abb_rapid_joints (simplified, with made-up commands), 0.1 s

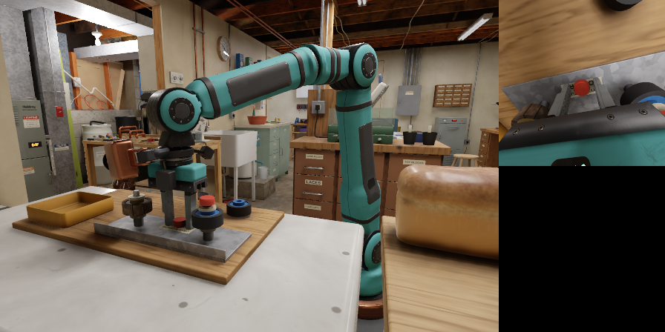R joints 53 6 101 0 73 -31, 457 -516 -18, 0 0 -100, 36 93 0, 42. Camera 1001 -348 206, -98 -4 -19, -4 100 -1
MoveAbsJ [52.5,6.3,100.7,0.1,72.9,-31.2], v10, fine, tool0;
g_MoveTo 42.3;

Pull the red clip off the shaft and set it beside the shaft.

MoveAbsJ [52.5,6.3,100.6,0.1,73.0,-31.2], v10, fine, tool0;
g_MoveTo 43.9;
